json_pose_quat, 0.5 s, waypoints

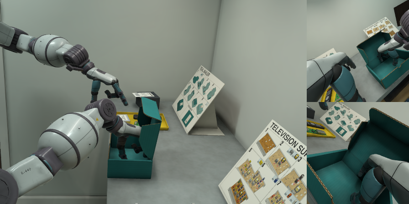R 682 -33 857, 16 3 -99, 97 16 16, 39, tips 22 17 153, 21 99 155, 9 54 93. L 609 200 987, 19 -17 -97, -91 34 -24, 85, tips 21 14 152, 22 -129 153, 9 -54 93. Base. Camera 421 -1093 1439, 27 91 -31, 96 -26 8
{"right": {"position": [0.682, -0.033, 0.857], "rotation": [0.050, 0.644, 0.761, 0.063], "gripper": 0.039, "thumb": [0.022, 0.017, 0.153], "index": [0.021, 0.099, 0.155], "middle": [0.009, 0.054, 0.093]}, "left": {"position": [0.609, 0.200, 0.987], "rotation": [0.032, -0.560, 0.818, -0.125], "gripper": 0.085, "thumb": [0.021, 0.014, 0.152], "index": [0.022, -0.129, 0.153], "middle": [0.009, -0.054, 0.093]}, "base": [0.000, 0.000, 0.000]}

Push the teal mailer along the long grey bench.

{"right": {"position": [0.682, -0.033, 0.856], "thumb": [0.021, 0.018, 0.153]}, "left": {"position": [0.611, 0.200, 0.987], "thumb": [0.021, 0.014, 0.151]}, "base": [0.009, -0.002, 0.000]}
